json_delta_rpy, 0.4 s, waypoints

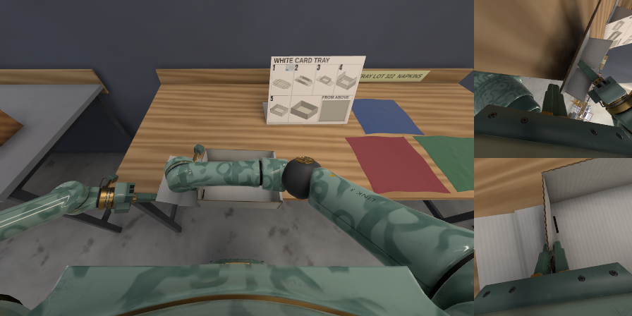R 431 139 36, 46 0 -89, -3 -100 -2, 9. L 347 284 38, 23 -79 -57, 16 -54 82, 0. Base. Head 0 54. Camera 137 0 571, 58 0 -81, 0 -100 0

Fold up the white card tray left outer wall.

{"right": {"position": {"x": -0.3, "y": -8.1, "z": -1.5}, "rotation": {"roll": -0.1, "pitch": 0.0, "yaw": -0.1}}, "left": {"position": {"x": 0.0, "y": -0.1, "z": 0.2}}}
